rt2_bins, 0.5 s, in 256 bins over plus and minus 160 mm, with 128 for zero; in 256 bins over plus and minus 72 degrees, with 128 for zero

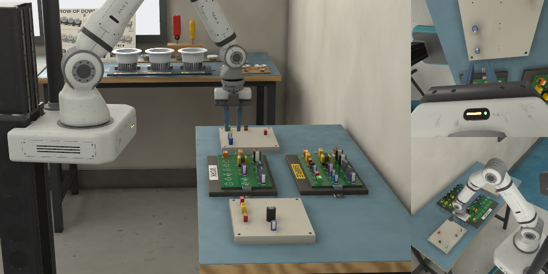R 477 166 84, 0 0 -100, 99 15 0, 26. Base. Camera 670 -1866 680, -13 95 -29, 99 13 -1

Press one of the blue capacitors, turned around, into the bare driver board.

0 123 143 119 128 128 128 195 128 128 128
